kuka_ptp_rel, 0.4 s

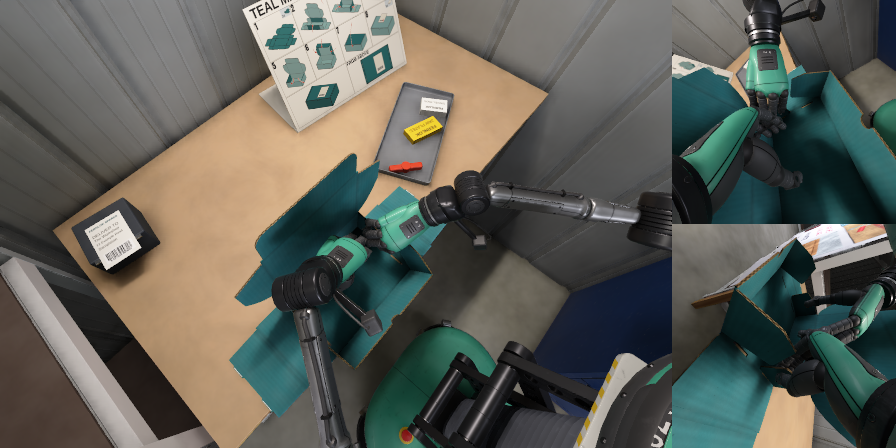R joints 12 38 -30 108 54 -47 -70, 473 -115 845, 57 -1 -82, 6 100 3, 0, tips 14 40 124, 20 52 125, 3 52 124, -12 52 121, -28 49 109. L joints 33 15 -35 91 56 -81 -45, 457 -1 877, 0 0 -100, -13 99 0, 74, tips 15 -4 124, 21 -92 126, 4 -94 125, -12 -92 122, -28 -94 108. Torso joints 316. Base. Camera 350 154 1504, 29 -32 -90, -75 -66 -1

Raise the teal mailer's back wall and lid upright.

L: PTP_REL {A1 -6.77, A2 9.41, A3 2.59, A4 15.86, A5 -2.40, A6 5.38, A7 -5.46}
L: GRIP(42.0)
L: SET_thumb({thumb_x 0.2, thumb_y -12.3, thumb_z 0.7})
L: SET_index({index_x 0.0, index_y 17.7, index_z 0.4})
L: SET_middle({middle_x -0.1, middle_y 17.1, middle_z 0.7})
L: SET_ring({ring_x 0.0, ring_y 15.6, ring_z -0.3})
L: SET_little({little_x -0.1, little_y 15.3, little_z 0.3})
